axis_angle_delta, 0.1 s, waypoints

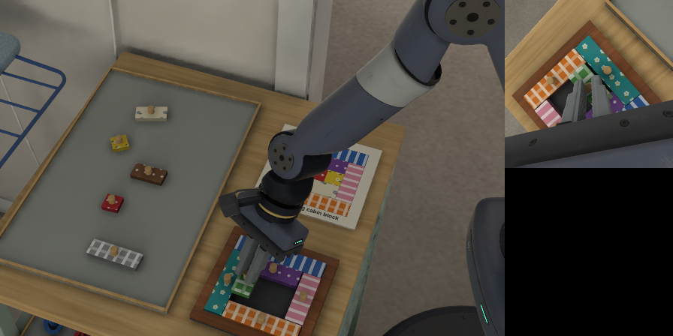R 524 8 61, 32 28 -90, 66 -75 0, 11. Base. Camera 542 641 1060, -2 -64 -77, -100 2 1

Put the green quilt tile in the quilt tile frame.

position: 0.0 0.1 -0.8; rotation: 0.93 -0.36 0.00 5.8; gripper: 0.0
base: 0.0 0.0 0.0
